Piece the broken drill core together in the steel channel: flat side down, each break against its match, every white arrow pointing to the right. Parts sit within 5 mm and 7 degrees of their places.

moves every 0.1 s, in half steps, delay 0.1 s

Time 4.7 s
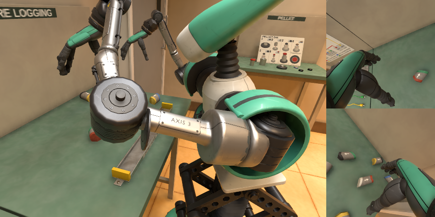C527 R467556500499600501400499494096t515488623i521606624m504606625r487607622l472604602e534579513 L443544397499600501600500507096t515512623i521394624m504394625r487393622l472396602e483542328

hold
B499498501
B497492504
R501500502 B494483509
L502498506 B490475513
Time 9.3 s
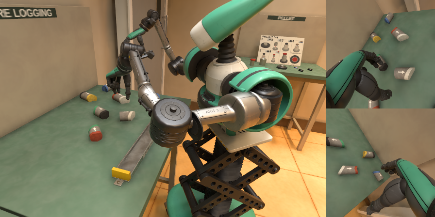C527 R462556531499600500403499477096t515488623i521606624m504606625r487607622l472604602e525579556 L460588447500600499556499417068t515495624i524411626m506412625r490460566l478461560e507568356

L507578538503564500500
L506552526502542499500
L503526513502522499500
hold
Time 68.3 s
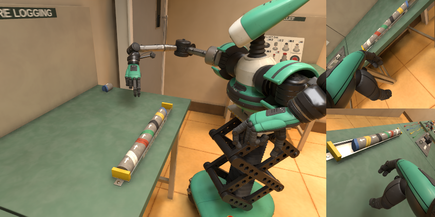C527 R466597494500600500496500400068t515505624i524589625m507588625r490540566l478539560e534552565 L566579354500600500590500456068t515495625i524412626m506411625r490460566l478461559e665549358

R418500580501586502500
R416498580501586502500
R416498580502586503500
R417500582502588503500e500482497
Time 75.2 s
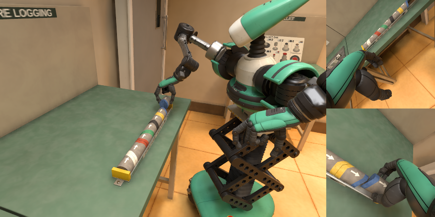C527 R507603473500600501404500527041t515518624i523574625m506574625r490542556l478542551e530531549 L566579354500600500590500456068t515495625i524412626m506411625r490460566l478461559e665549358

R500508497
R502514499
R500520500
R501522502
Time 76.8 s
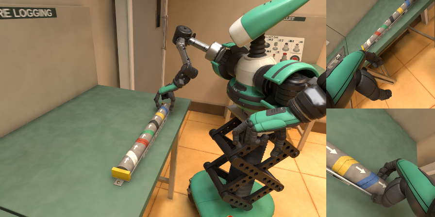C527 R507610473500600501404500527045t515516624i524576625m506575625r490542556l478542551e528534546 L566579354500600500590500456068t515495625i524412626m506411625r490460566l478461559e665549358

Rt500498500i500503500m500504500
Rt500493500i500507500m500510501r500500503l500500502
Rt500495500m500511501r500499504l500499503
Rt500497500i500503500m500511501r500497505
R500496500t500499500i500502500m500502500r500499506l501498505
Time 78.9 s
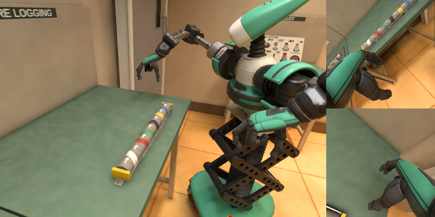C527 R485581495500600500404500527085t515496625i524596626m506597625r490540566l479539560e543533568 L566579354500600500590500456068t515495625i524412626m506411625r490460566l478461559e665549358

hold
hold
hold
hold
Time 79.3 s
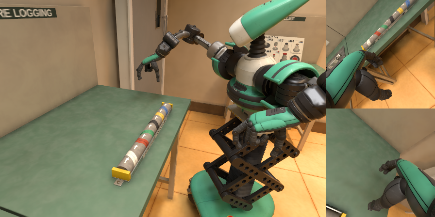C527 R485581495500600500404500527085t515496625i524596626m506597625r490540566l479539560e543533568 L566579354500600500590500456068t515495625i524412626m506411625r490460566l478461559e665549358

hold
hold
hold
hold
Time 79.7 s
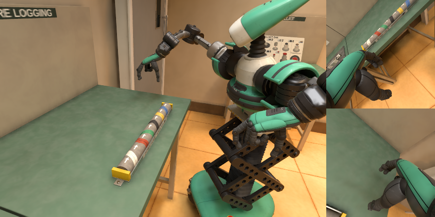C527 R485581495500600500404500527085t515496625i524596626m506597625r490540566l479539560e543533568 L566579354500600500590500456068t515495625i524412626m506411625r490460566l478461559e665549358

done
